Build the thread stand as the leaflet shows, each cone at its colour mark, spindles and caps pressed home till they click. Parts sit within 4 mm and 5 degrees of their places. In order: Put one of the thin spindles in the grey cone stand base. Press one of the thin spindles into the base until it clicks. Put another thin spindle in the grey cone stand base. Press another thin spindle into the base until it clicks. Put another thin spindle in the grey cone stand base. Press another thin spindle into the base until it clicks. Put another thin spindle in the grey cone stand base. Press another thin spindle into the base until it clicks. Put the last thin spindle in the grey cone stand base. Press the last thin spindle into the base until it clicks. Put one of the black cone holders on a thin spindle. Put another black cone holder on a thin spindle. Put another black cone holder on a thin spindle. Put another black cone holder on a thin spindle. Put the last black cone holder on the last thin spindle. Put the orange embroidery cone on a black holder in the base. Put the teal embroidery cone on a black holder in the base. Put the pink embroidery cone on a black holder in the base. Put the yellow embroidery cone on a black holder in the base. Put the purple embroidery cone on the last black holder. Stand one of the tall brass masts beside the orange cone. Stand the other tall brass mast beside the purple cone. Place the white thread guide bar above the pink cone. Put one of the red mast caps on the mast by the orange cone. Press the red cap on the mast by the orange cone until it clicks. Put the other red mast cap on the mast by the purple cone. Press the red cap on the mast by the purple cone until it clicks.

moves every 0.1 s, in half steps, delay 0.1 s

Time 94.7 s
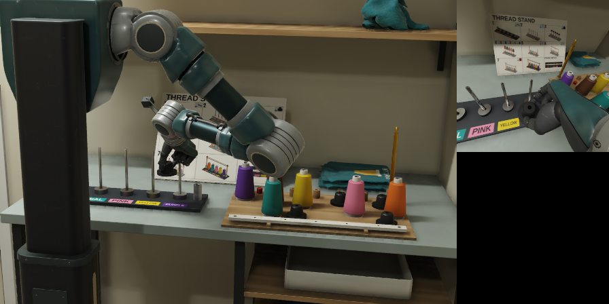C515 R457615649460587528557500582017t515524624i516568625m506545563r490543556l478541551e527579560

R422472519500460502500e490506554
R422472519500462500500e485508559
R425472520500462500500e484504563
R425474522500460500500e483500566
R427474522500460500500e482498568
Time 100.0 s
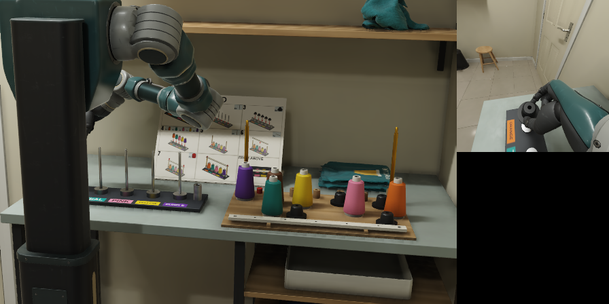C515 R387609678472587459420502560017t515524624i516568625m506545563r490543556l478541551e482570630

R498568499
R498576499
R498576499
R498568499
R498556499
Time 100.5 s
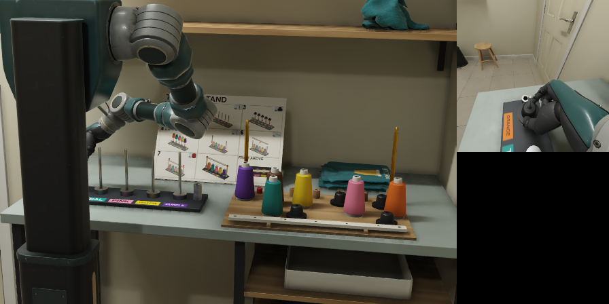C515 R387627678472587459420502560017t515524624i516568625m506545563r490543556l478541551e477576626

R498540499
R500526498
R498512499
hold
hold
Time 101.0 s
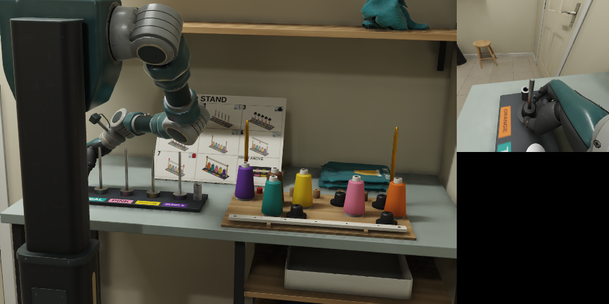C515 R387637678472587459420502560017t515524624i516568625m506545563r490543556l478541551e474579624

hold
R500500498t500506499i500495499
Rt500499500i500499500
Ri500501500
R498498499t500498500i500501500
R500492500t500498500i500502500
R500484502t500498500i500503500
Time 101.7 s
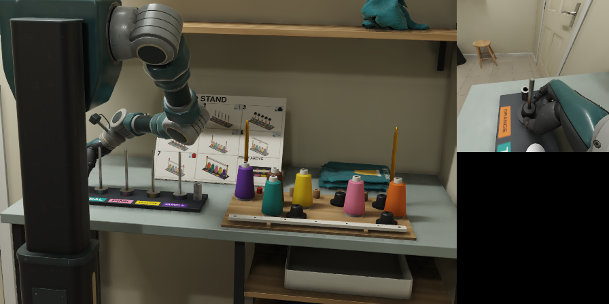C515 R387637678472587459420502560020t515522625i515569625m506545563r490543556l478541551e474579624

R505476513t500492500i500509500m500499504r500500503l500500502
R512468526502500500500t500488500i500514500m500499506r500499503l500499503
R526458539t500489500m500500506r500498507l501498506
R542450545501498498500m500500506r500499504l500499503
R562444543m500500505e532464521
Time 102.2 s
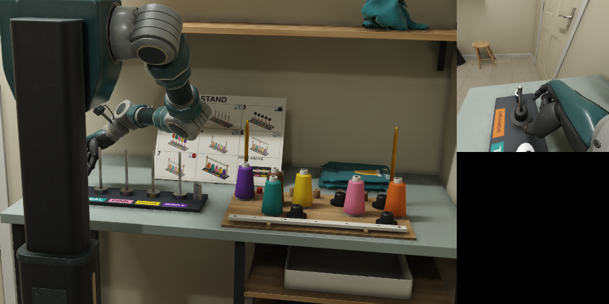C515 R391630684472587460420502560038t515511625i515583625m506544568r490541560l478540554e475576627

R579442530502502500500i500501500m500499504r500500502l500500502e556470511
R592446513502504500500e577478494
R596450497502508500500m500500501
R600454486502510500500r500500502l500500502
R600458480501510498500
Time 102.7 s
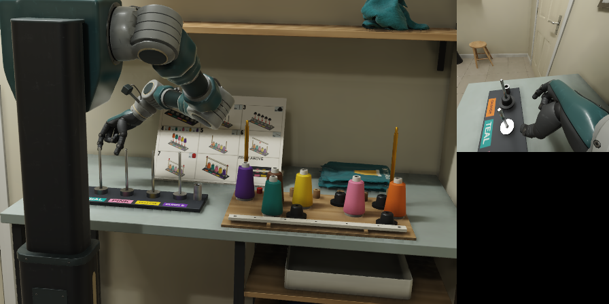C515 R412616690472588462422502562041t515508625i515585625m506543574r490541564l478540558e491569627

R601462476501510498500l501500501
R600466472500512500500r500499501
R601472465500512500500l501499501e583480445
R600476461501512498500
R599480460501512498500
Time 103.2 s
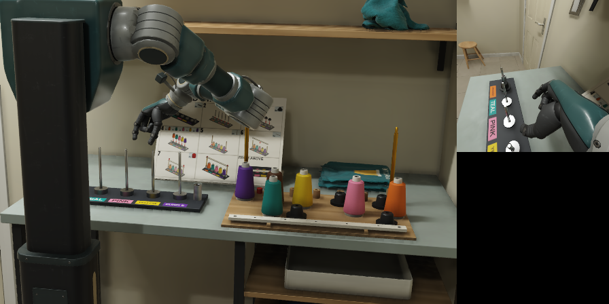C515 R440606684469589467429501570041t515508625i515585625m506544574r490540566l479539559e515566614

R598484456500512500500
R600490455500512500500
R600492455501512498500
R600496453501510498500
R598498454501510498500
